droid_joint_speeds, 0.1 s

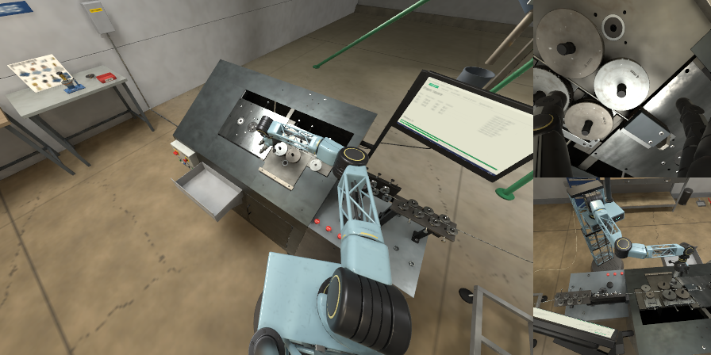R joints 10 96 88 74 55 -88 147, 919 288 1112, 45 -23 -86, -8 95 -30, 152, tips 0 -91 176, 30 123 158, 0 89 178, -30 124 158. Torso joints 796. Base. Camera 14 217 1939, 60 10 -80, 16 -99 0

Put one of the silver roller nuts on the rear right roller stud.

[0.46, 0.01, 0.06, 0.75, -0.15, 0.27, 0.12, 0.08, 0.000, 0.036, 0.004, 0.000, 0.000, 0.000, 0.000, -0.035, 0.002, 0.000, 0.000, 0.000, 0.000, 0.000, 0.000, 0.00]
